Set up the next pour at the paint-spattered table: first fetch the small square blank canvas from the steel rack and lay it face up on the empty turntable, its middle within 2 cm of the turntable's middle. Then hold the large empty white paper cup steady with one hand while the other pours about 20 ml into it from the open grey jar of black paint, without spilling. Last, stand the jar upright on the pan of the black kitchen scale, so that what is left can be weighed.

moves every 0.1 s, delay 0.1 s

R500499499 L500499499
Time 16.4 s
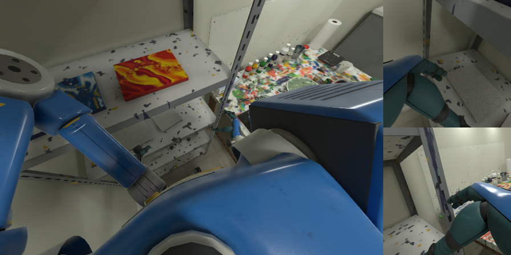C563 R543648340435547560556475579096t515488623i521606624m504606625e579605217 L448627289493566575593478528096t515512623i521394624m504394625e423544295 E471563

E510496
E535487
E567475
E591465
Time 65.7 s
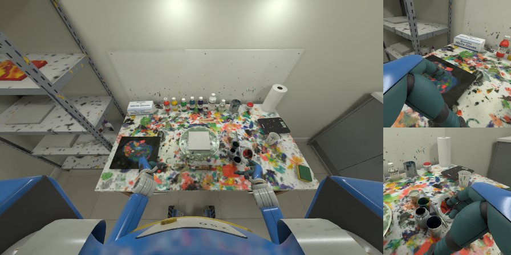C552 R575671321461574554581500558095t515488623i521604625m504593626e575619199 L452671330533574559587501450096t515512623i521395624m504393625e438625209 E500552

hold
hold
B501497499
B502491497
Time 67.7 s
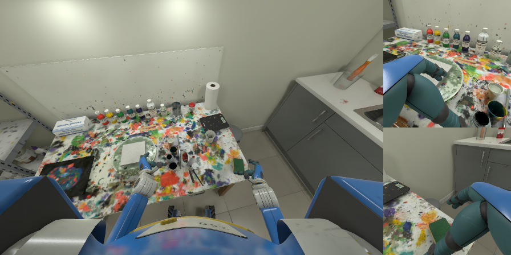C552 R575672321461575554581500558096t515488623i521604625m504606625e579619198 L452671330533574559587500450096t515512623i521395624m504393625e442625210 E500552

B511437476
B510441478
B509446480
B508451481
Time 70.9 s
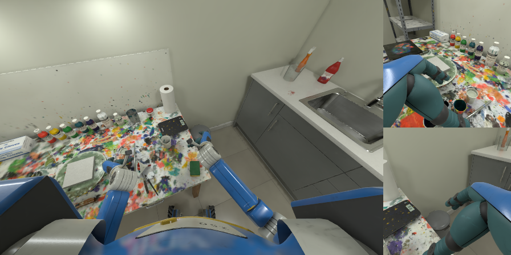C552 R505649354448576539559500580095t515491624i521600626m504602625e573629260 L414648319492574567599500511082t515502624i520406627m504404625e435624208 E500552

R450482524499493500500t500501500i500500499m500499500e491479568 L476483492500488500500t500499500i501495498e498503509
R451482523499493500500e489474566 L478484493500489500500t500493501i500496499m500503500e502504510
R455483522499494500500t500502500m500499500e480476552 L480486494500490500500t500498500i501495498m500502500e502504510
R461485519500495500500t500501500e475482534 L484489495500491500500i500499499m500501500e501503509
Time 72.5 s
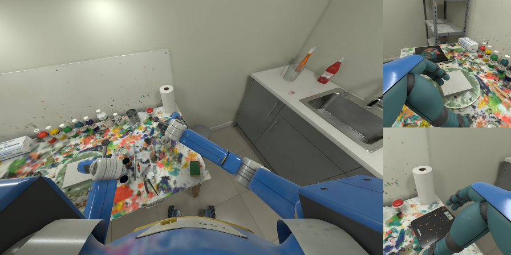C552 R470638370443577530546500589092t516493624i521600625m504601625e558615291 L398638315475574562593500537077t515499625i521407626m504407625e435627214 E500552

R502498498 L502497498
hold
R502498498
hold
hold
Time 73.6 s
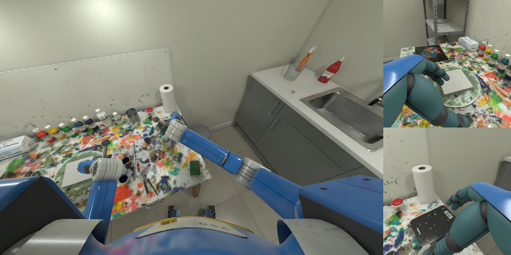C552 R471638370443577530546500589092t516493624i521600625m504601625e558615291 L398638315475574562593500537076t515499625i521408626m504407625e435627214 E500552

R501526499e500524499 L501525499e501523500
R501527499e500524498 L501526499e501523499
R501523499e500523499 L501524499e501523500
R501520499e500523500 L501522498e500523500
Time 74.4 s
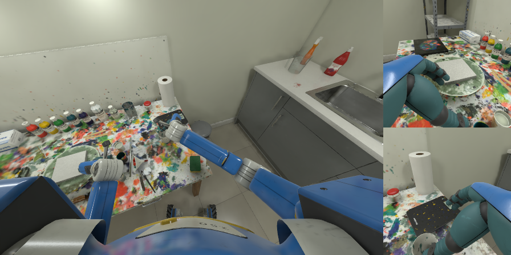C552 R471640370443577530546500589092t516493624i521600625m504601625e558616291 L398640315475574562593500537076t515499625i521408626m504407625e435626214 E500552

R501522499e500523500 L501522499e500523501
R501520499e500523501 L501521499e500523501
R501520499e500523501 L501520499e500523502
R501522499e500523500 L501521499e500523501
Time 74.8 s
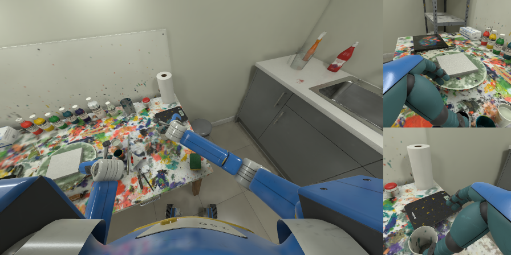C552 R471639370443577530546500589092t516493624i521600625m504601625e558616291 L398640315475574562593500537076t515499625i521408626m504407625e435626214 E500552

R501522499e500523500 L501521499e500523501
R501521499e500523500 L501521499e500523501
R500521499e500523500 L501521499e500523501
R500520499e500523500 L501521499e500523501
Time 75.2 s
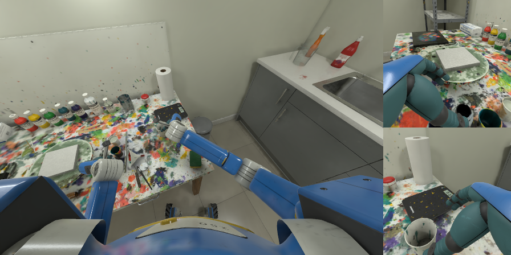C552 R471640370443577530546500589092t516493624i521600625m504601625e558616291 L398640315475574562593500537076t515499625i521408626m504407625e435626214 E500552

R501520499e500522501 L501520499e499523501
R501517499e501522502 L501517499e499523502
R501513499e501519502 L501512499e498521503
R501506499e500511501 L500506499e499513503
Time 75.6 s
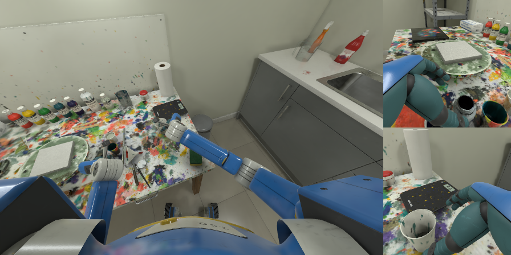C552 R471638370443577530546500589092t516493624i521600625m504601625e558615291 L398638315475574562593500537076t515499625i521408626m504407625e435626214 E500552

hold
L501499499
hold
R501500499
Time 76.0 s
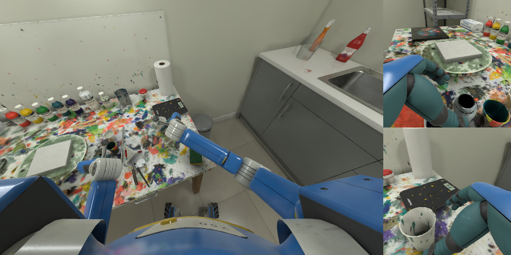C552 R471638370443577530546500589092t516493624i521600625m504601625e558615292 L398638315475574562593500537076t515499625i521408626m504407625e435627214 E500552

hold
R500500500t499501500i500499500m500499500 L500500501i500499500
R496505502 L498506506t500496500i500502500m500502500
R490511504t500502500i500498500 L496513511t500501500i500499500m500501500
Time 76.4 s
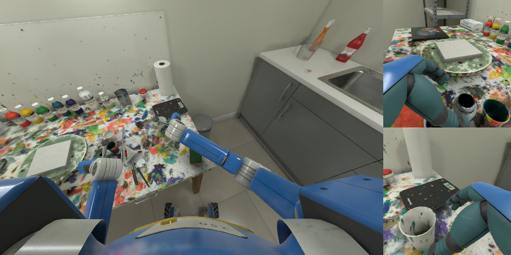C552 R470639370443577530546500589091t515494624i521599625m504600625e557615292 L398639316475574562593500537075t515498625i521408626m504408625e434627215 E500552

R485516506t500501500m500498500 L494519515t500497500i500502500m500502500
R483517508501499500500t500501500m500499500 L494522515t500499500
R484516508t500505501i500496501m500498500 L495522512t500496500e497502509
R486513507t500503500i500497500m500496500 L497521508t500499500i500502500m500502500e496501506
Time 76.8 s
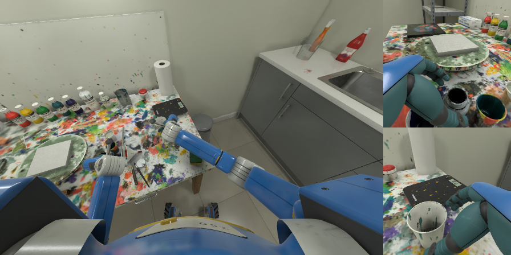C552 R464646373443577530546500589087t515496624i521597625m504599625e551614292 L395648321475574562593500537071t515496625i521410626m504409625e434628219 E500552

R488509505t500504501i500497501m500498501e487492507 L499517505t500497500i500501500e494499503
R490506504t500507501i500495501m500497501e490491508 L500514502t500501500i500499500m500501500e493498502
Rt500499500i500501500m500499500e495493506 L500508501i500500499e494499501
Rt500498499 Le497500501
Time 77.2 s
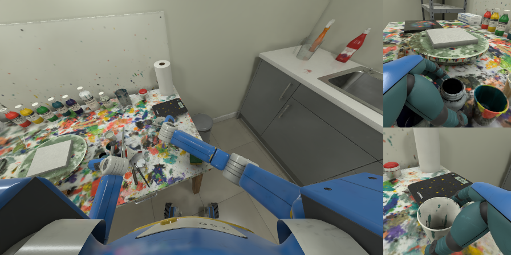C552 R460649375443577530546500589077t515502625i521593626m504596626e547611294 L395654323475574562593500537070t515495625i521410626m504411625e432627220 E500552

Ri500503499 Li500501500
Rt500503500i500496500m500494500 Lt500495500i500507500m500506500
R501499500t500511500i500489500m500488500 Lt500489500i500513500m500512500
Rt500512500i500489500m500488500 Lt500489500i500512500m500512500
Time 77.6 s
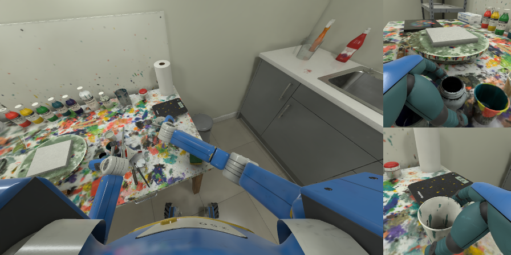C552 R460649375443576530546500589072t515503625i521590626m504590625e547611295 L395654323475574562593500537059t515491625i521417625m504416625e432627220 E500552

Rt500500499i500501500m500500499 Lt500490500i500505500m500505500
Rt500504500i500498500m500498500 Lt500498500i500504500m500505500
Rt500499500i500499500m500499500 Li500502500m500501500
Rt500506500i500495500m500496500 Lt500496499i500505499m500502499
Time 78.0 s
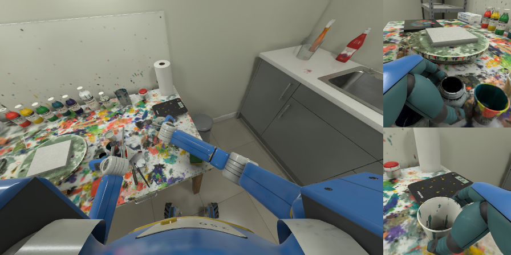C552 R460649376443576530546500589061t515509624i521586626m504585625e547611295 L395654323475574562593500537049t515487625i521423625m504423626e432627220 E500552

Rt500508500i500494500m500496500 Lt501490499i500506499m500502499
Rt500501500i500500499m500499500
Rt500504500i500498500m500499500 Lt501489499i499507500m500505500
Rt501508500i500495500m500498500
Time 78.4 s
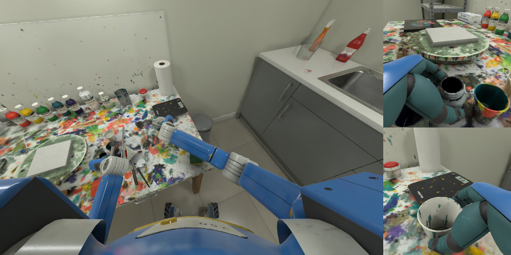C552 R460649375443576530546500589058t515510624i521584625m504583625e547611295 L395654323475574562593500537047t515485625i521424625m504423625e432627220 E500552

Rt501510499i500494500 Li499508499
Rt501510499i500492499m500495499
R501499499
R501500499t500507500i500494500
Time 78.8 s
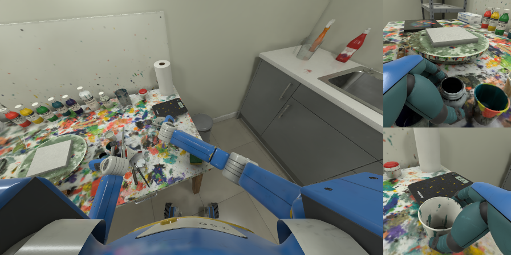C552 R460649375443576530546500589054t516513624i521582625m504581625e547611295 L395654323475574562593500537046t515485625i521425625m504424626e432627220 E500552

Rt500505500i500496500m500498500
Rt500503500i500498500
Rt499502500m500499500
Rt499501500i499499500
hold
Rt499500500i499500500m500500501 L501492499500501500500
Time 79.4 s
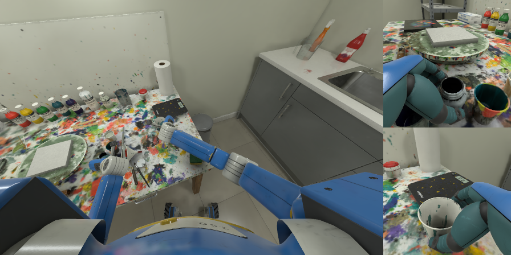C552 R460649375443576530546500589054t515513625i521582625m504580625e547611295 L395654323475574562593500537046t515485625i521425625m504424626e432627220 E500552

L501481499500503500500
L500466500500505500500
Ri501500500 L501455501500507500500e485496502
Rm500500499 L503453507500510500500e480496507
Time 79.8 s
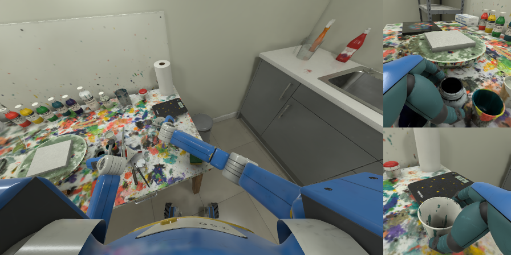C552 R460650375443576530546500589055t515512625i520582625m504581626e547611295 L395646323478575563594500533046t515485625i521425625m504424626e429627219 E500552

L507459516500514500500e478496512
L511471526500517500500e480497517
L514483534500519501500e480496520
Rt501500500 L516491538501520501500e481496522
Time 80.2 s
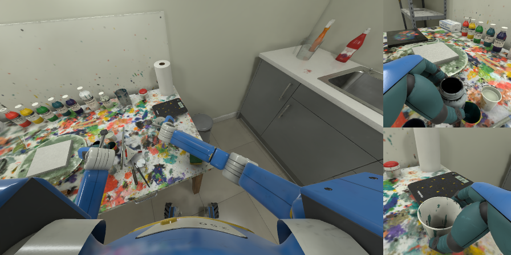C552 R460650375443576530546500589055t515512625i521583625m504581625e547611295 L398632331491575566599500514046t515485625i521425625m504424626e421625225 E500552

L518495540501521500500t500489499i500507499m500504499e481496523
L520496538500521500500e482495522
L521497534500521500500e483493520
Rt500501500 L519498526500521500500e482491513
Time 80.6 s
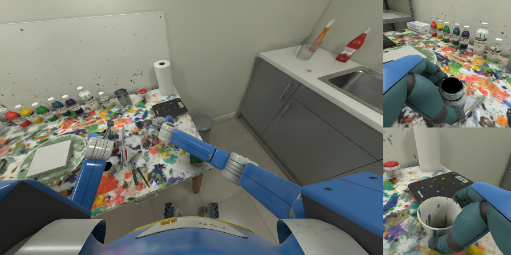C552 R460650375443576530546500589055t515512625i521583625m504581625e547611294 L405631346509575566599500486046t515486625i521425625m504424626e414623234 E500552

L515498517499521500500e478489506
Rm500499500 L510498511499521500500e476486502
L508497508499521501500e474484501
L508498508498520501500e474482502
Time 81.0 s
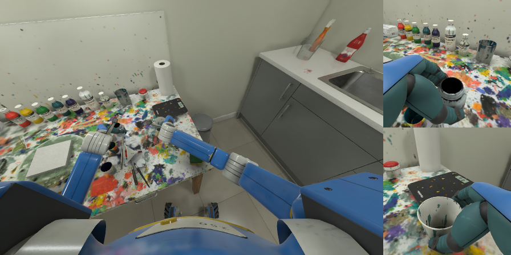C552 R460650375443576530546500589055t515512625i521583625m504581625e547611294 L411631353525576561592500462046t515486625i521425625m504424626e407620235 E500552

L509498507498520501500
L510498508498521500500
L510498507498521500500
L510498506499521501500
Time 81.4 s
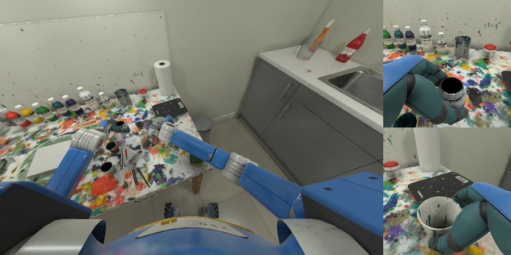C552 R460650375443576530546500589055t515512625i521583625m504581625e547611294 L415631357542577547576499435046t515486625i521425625m504424626e395610238 E500552

L510498505499520501500
L511498505498520501500
L512498506498521501500
L511499506498521501500
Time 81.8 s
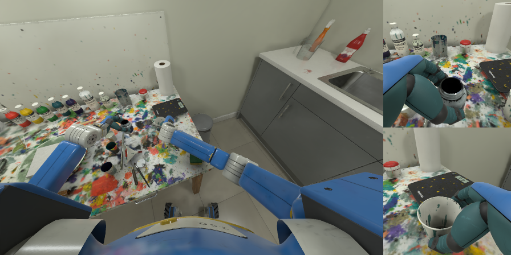C552 R460650375443576530546500589055t515512625i521583625m504581625e548611294 L420631359552579532555498416046t515486625i521425625m504424626e387602242 E500552

L511499505498521500500
L511498505498520500500
L511497505498520500500
L511498505498521501500
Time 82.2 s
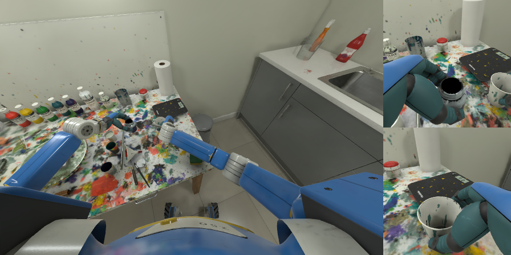C552 R460650375443576530546500589055t515512625i521583625m504581625e548611294 L424631361558580515529496404046t515486625i521425625m504424626e382594250 E500552

L511498505498521501500
L511498505499521501500
L511498505499521500500
L515499506497518503500
